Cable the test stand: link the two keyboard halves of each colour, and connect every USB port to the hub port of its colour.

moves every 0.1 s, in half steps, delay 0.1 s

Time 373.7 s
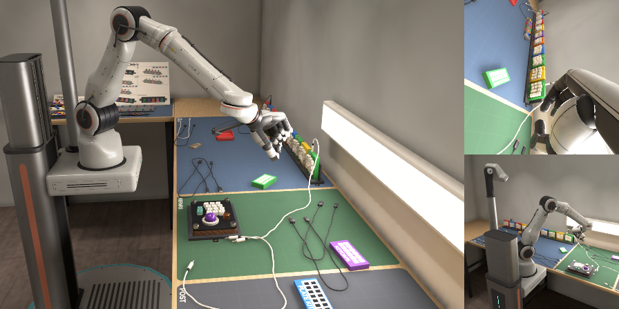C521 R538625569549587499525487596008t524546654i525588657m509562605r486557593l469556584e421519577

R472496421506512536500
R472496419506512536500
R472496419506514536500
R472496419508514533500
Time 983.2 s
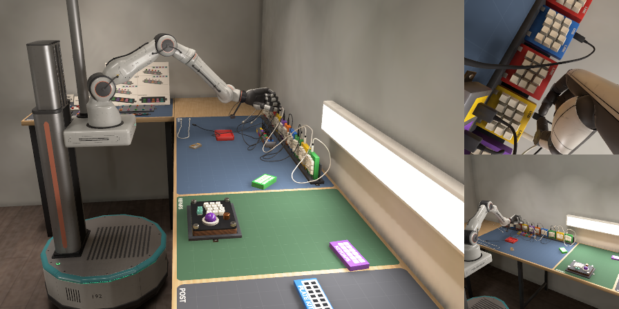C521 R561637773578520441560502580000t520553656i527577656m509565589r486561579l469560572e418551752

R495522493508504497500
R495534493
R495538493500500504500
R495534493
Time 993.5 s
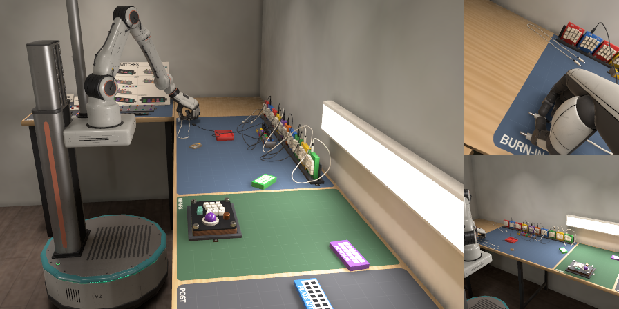C521 R437668833497598521599501511000t525553654i526576657m509561601r486557590l470556581e374521761

Rt500504499m500501497r500501497l500501498
hold
R500496498m499500500
R498490498m499500502r499500501l501500501
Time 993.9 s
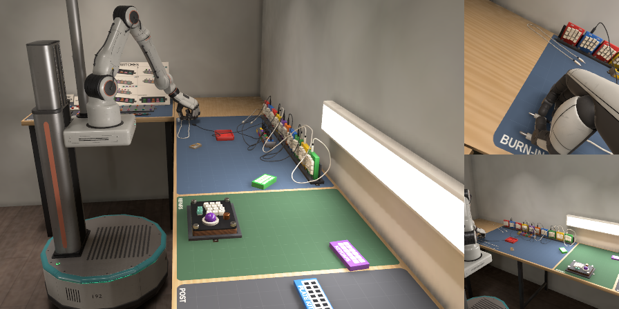C521 R437668833497598521599501511000t525553654i527576657m509562597r486558587l470557578e374521761

R498482498m500500503r499500502l501499502
R500474498t501504498i501495498
R502464496t501505498i501494497m500500501
R501458490t501506498m500500499r500501499l500501499
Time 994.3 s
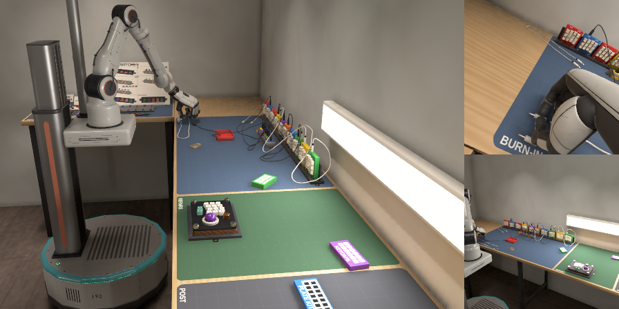C521 R437665833497598521599501511000t524553655i527576657m509562600r486557589l470556580e372519759

R504444485t501507497i501493496m500500498r500501498l500501498
R512428482t501508496m500500497r500501497
R524414481497494494500i501492496l501500498
R534412478492486487500t501509496
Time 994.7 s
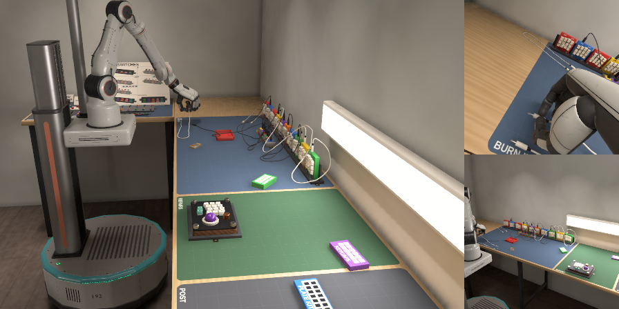C521 R438652831498598521599500511000t525553655i527576657m509562598r486558587l469557579e368514750

R544414479488480481500i502491495
R550426480487478477500t501510495i502490495
R552438482487476475500t501511495i502490494
R554448483487476475500t501511494
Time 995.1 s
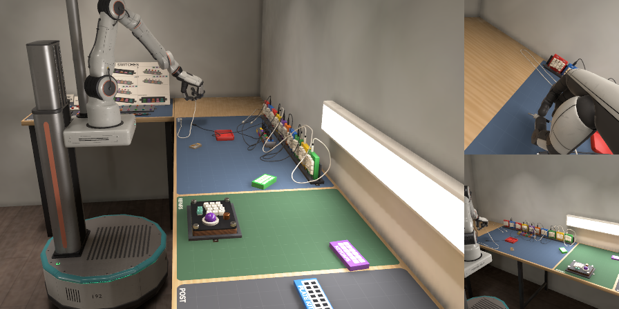C521 R448635826508599514596489524000t525553655i527576657m509562597r486558586l470557577e363510740

R555454485487478475500t502512494i502489493
R555462485489478475500t502513494i502488493
R555466487489476475500t502513493
R555468487489476475500t502514493
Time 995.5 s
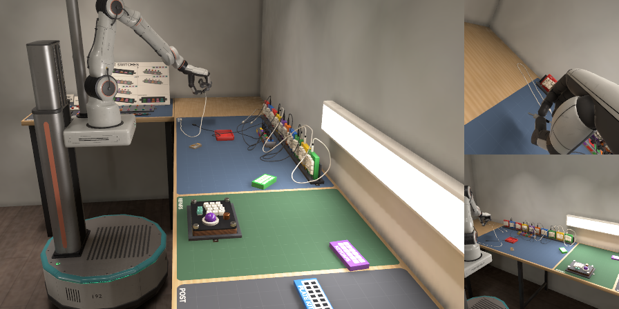C521 R461625823524597507587475543000t525553655i526576657m509562597r486558586l470557577e362509737

R555472487489478475500i503487492
R553476490489478475500t502515492i503486492
R551480490489480477500
R547482490491480477500t502516492i501485491m500500499
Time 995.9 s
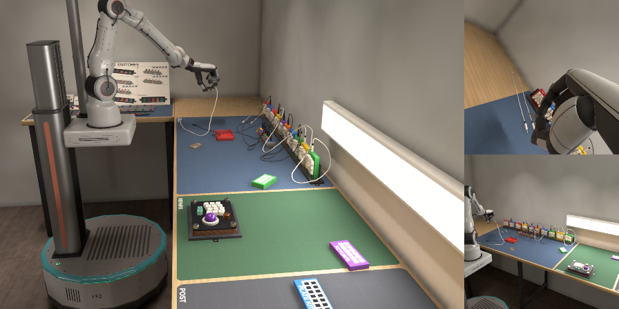C521 R474619820540591503572466560000t525553655i529576657m509562596r486558586l470557577e365510736

R549482490491480477500
R551484492489478477500t503517491i502484490r500501499
R553486492489478477500
R555486491489476475500t503519490l500500499
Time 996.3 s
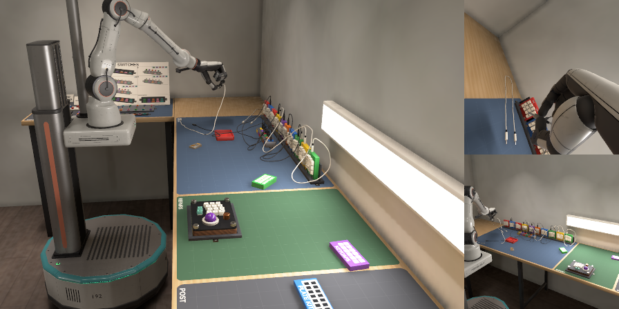C521 R486615818554584503556461573000t524553655i526575657m509562596r486558585l470557577e369511737

R555488489489476475500t503519489i504483489m500501499r500500499
R555492489489476475500
R557492491489476475500t503520488i504482488l501501499
R557494491489476475500
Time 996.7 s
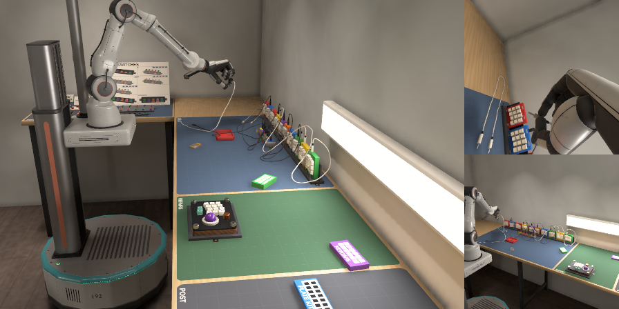C521 R500613817568573506535461585000t524553655i526575657m509563595r486559584l469557577e377513738

R557496489487476475500t503521488i504481488m500500499r499501499
R557498489487476475500t503522487i504481487
R557500489489476475500
R557502489489476475500t504523487i504480487m500500499r500500499l500500499
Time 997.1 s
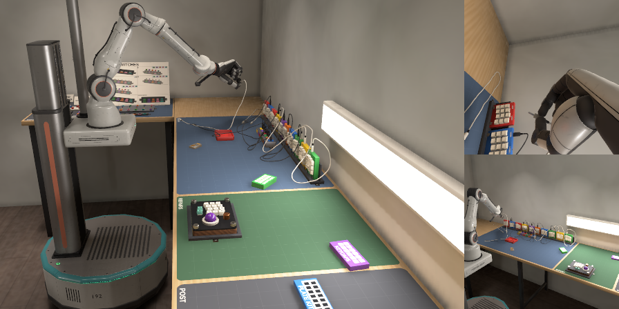C521 R513612816578561513512466593000t524553655i527575657m509563594r486559584l470558576e387518739

R559502491489476475500
R559504491489476475500t504524486i504479486m500500499r500501499
R559508491489476475500
R559510491489476475500t504525485i505478485m500500499r500501499
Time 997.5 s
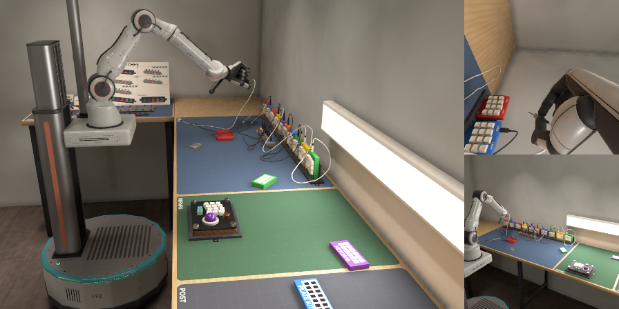C521 R527612814585548523488475596000t525553655i527575657m509563593r486559583l469558575e399525739

R561514491489476475500
R561518491489478475500t504526484i505477484m500500499l501500499
R561526491489478475500t504527484i506475483r500500499
R562536493489478477500
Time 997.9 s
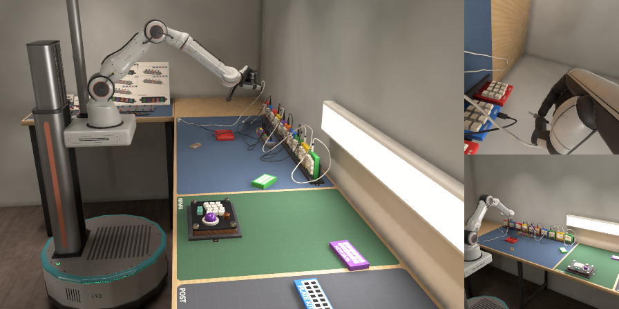C521 R541615813587535535467488594000t525553655i526575657m509563592r486560582l469558575e412537738

R560544493490482481500t504528483i506474482m500500499l500501499
R546546494495490489500
R528542497t504530482i506473481r500501499
R516534498
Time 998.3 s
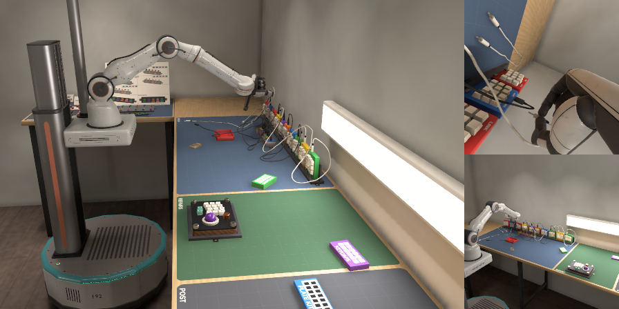C521 R553625813586526544454500589000t525553655i526575657m509563591r486560581l469559573e425553737

R508522499i506472480m500501499
R502508498t504526484i506475483m500501498r499501498l500500499
Rt503522487i504479486m500501496r499501497l500501497
R498496498t502518490i503483489r499501497
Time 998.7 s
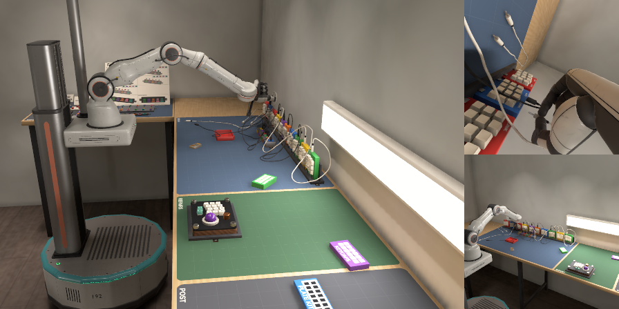C521 R556631813586526544454500589000t524553656i526575658m509564590r486561580l469559573e427559737

Rt502517491i503484490l500501499
Rm500500501l501500501
hold
Rr500500501
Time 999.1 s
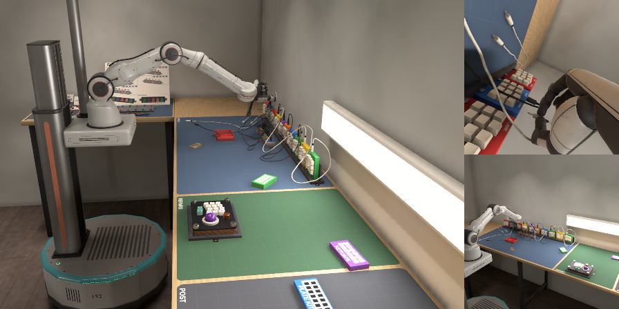C521 R556631813586526544455500589000t525553656i529575658m509564587r485562578l468560571e427559737

hold
hold
hold
R498510496506500499500
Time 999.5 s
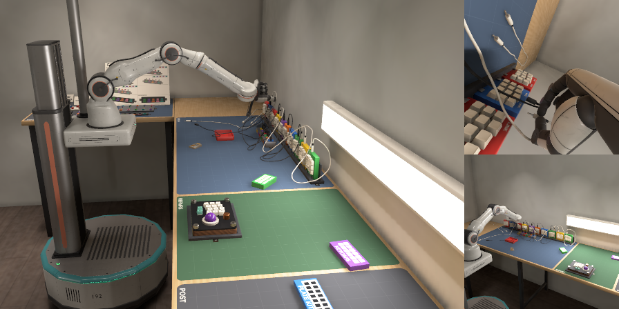C521 R556631813586526544455500589000t525553656i529575658m509564588r485561579l468560572e427559737

R497522494512500497500
R497522494510500497500t502518490i501483489m500500501
R498510496
R498500498
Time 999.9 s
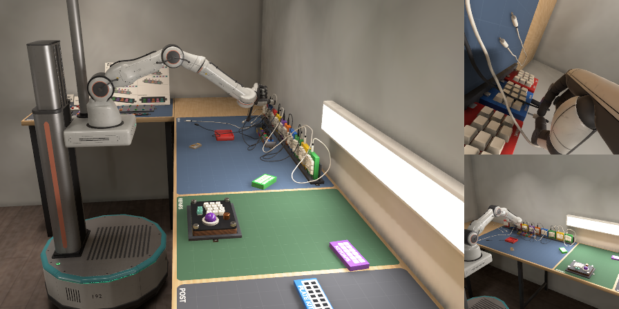C521 R556634812586522545455495589000t524553656i528575658m509564589r485561579l468560572e429562737

Rt502517491i502484490
R500500500
R500498502
R500498502
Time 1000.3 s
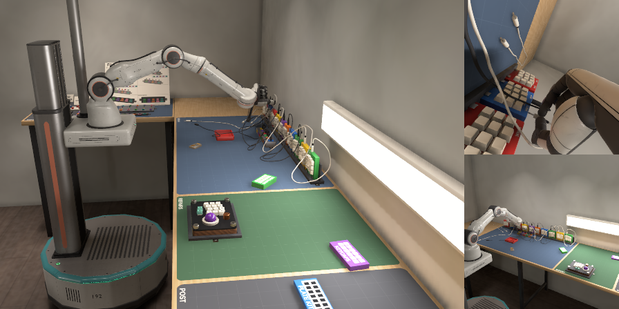C521 R556635813586522545455495589000t524553656i527575658m509564589r485561579l468560572e429563737

hold
hold
R498500498
hold
R498502496
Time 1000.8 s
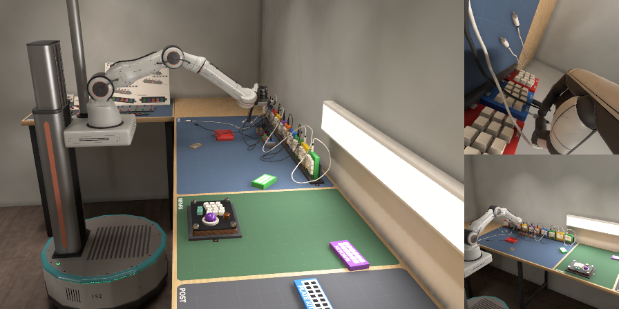C521 R556635813586522545455495589000t524553656i527575658m509564589r485561579l468560572e429563737

hold
Rt503518490i504483489
Rt503521488i504480487
R498498500t504524486i505477484
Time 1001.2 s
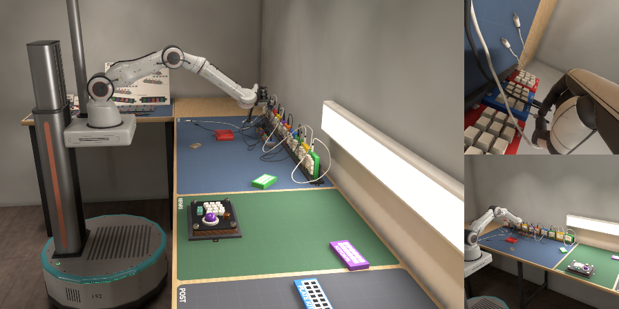C521 R556635812586522545455495589000t524553656i526575658m509564589r485561579l468560572e429563737

Rt504527484i506475482
Rt505530482i506472480
Rt506532480i507470477
hold
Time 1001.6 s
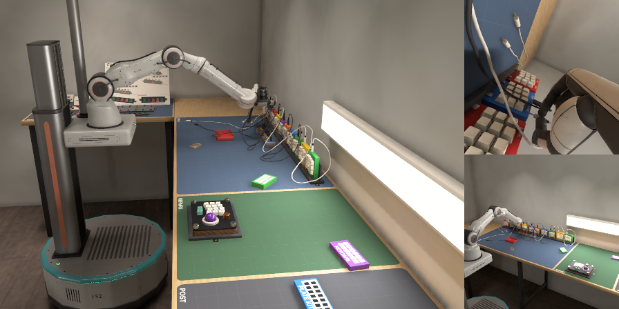C521 R556635812586522545455495589000t524554655i526575658m509564589r485561579l468560572e429563737

hold
hold
hold
hold
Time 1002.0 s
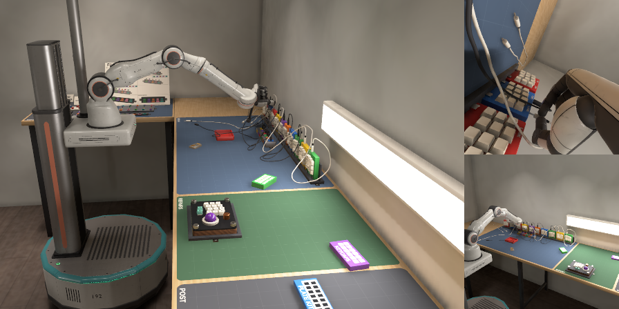C521 R556635813586522545454495589000t524554655i526575658m509564589r485561579l468560572e429563737

R498502500498500500500
R498504502496500500500
R498508502
R498510500
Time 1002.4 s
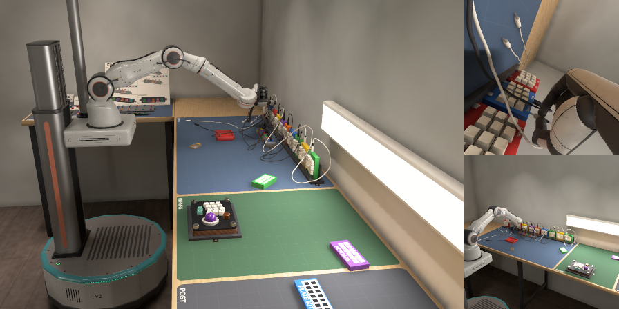C521 R556635813586523545454497589000t524554655i526575658m509564589r485561579l468560572e429563737

hold
hold
R498512500
R498518500
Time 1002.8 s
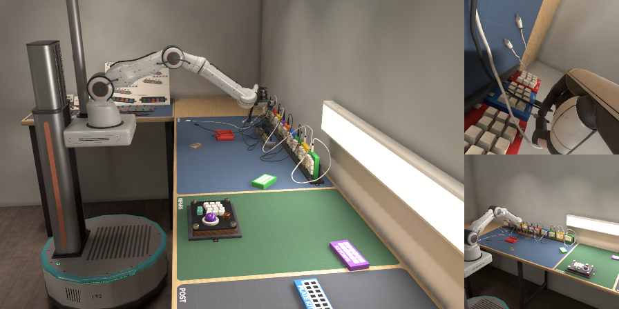C521 R556636813586523545454497589000t524554655i526575658m509564589r485561579l468560572e429563737

R498520500
R496522500
R498528500
R498532500
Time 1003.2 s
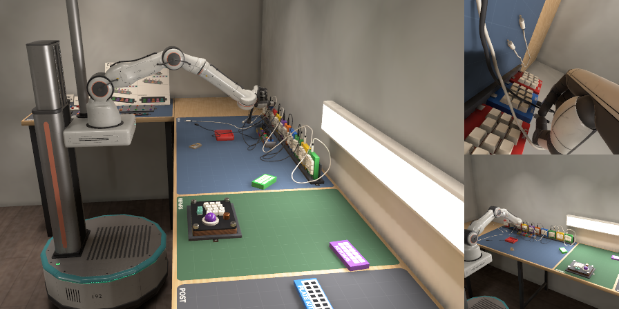C521 R556638813586522545454497589000t523554655i526575658m509564589r485561579l468560572e430565737

hold
hold
R498514500
R498506500
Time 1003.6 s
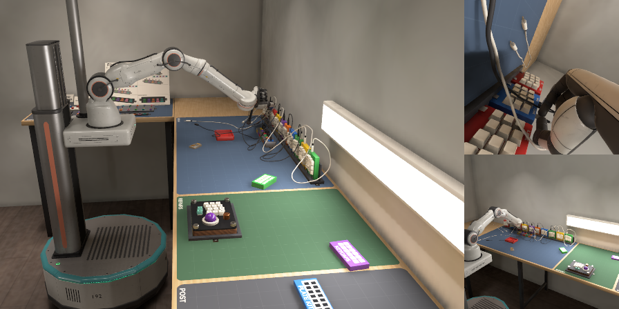C521 R556639813586522545454497589000t523554655i526575658m509564589r485561579l468560572e430566737

R498500500
R498496500
hold
hold
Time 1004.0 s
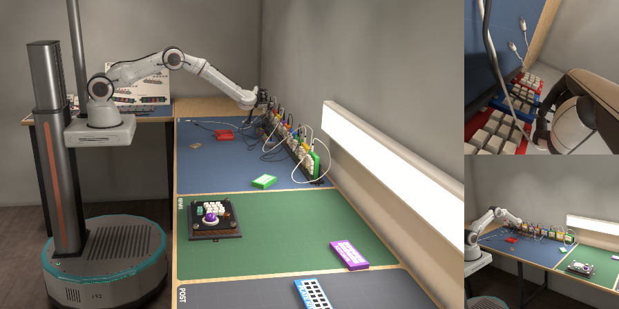C521 R556639813586524545454497589000t523554655i526575658m509564589r485561579l468560572e430565737

R498494500
hold
hold
hold
hold
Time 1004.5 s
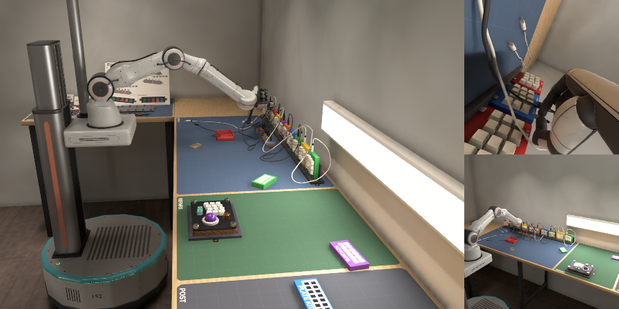C521 R556638813586523545454497589000t523554656i526575658m509564589r485561579l468560572e430564737

R500494500
Rt506530481i507472479m500499501r500500501l501499501
R498496500t504518489i504485488m500501504r500498506l502497503
R498498500t502503497i500502496m500496509r500496512l501498506
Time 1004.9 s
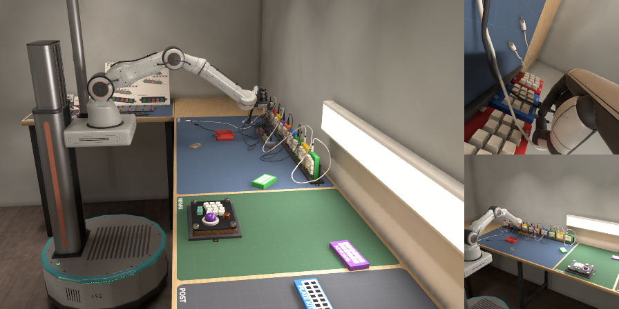C521 R556638813586523545454497589000t523553656i526575658m509564590r486561580l469559572e430565737

Rt501496499i499509499m499498514r500498507l501497511
Rt501495500i499509500
Rt501494501i499507501r500500503
R496496497t501497500i500502500m500501503r500500503
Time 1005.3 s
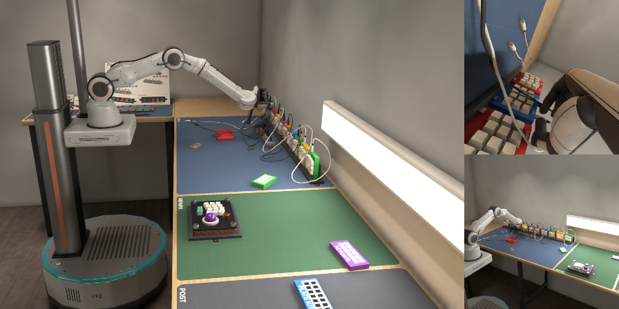C521 R556639813586523545454497589002t524550654i525584657m509562604r486558589l470555583e430565737

R489494491t500499500r500500503
R482490488t500501500i500499500m500500501r500499502
R474486485r500499502
R463478480
